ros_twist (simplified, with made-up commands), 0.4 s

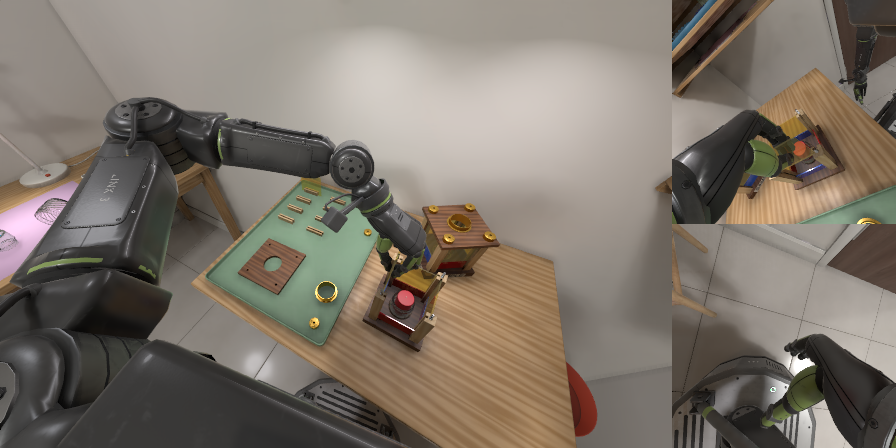R -63 -312 445, 37 52 -77, -38 -67 -64, 96, tips 15 -12 123, 21 106 124, 4 106 125, -13 107 122, -28 104 102. L 351 -8 1037, -6 -3 -100, 13 99 -4, 0, tips 15 -39 124, 24 -52 125, 7 -53 125, -10 -42 56, -22 -42 51. Base. Head 19 48. Camera 95 25 1424, 63 22 -74, 32 -95 0

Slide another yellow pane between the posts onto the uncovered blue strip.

right_twist: {linear: {x: 0.000, y: 0.000, z: 0.000}, angular: {x: 0.00, y: 0.00, z: 0.00}}
right_gripper: {position: 0.096}
right_thumb: {thumb_x: 0.000, thumb_y: 0.000, thumb_z: 0.000}
right_index: {index_x: 0.000, index_y: 0.000, index_z: 0.000}
right_middle: {middle_x: 0.000, middle_y: 0.000, middle_z: 0.000}
right_ring: {ring_x: 0.000, ring_y: 0.000, ring_z: 0.000}
right_little: {little_x: 0.000, little_y: 0.000, little_z: 0.000}
left_twist: {linear: {x: 0.001, y: 0.004, z: -0.001}, angular: {x: -0.03, y: 0.00, z: 0.01}}
left_gripper: {position: 0.000}
left_thumb: {thumb_x: -0.003, thumb_y: -0.001, thumb_z: -0.001}
left_index: {index_x: 0.000, index_y: 0.000, index_z: 0.000}
left_middle: {middle_x: 0.000, middle_y: 0.000, middle_z: 0.000}
left_ring: {ring_x: 0.000, ring_y: 0.000, ring_z: 0.000}
left_little: {little_x: 0.000, little_y: 0.000, little_z: 0.000}
cmd_vel: {linear: {x: 0.000, y: 0.000}, angular: {z: 0.000}}
head: {pan: 0.00, tilt: 0.00}
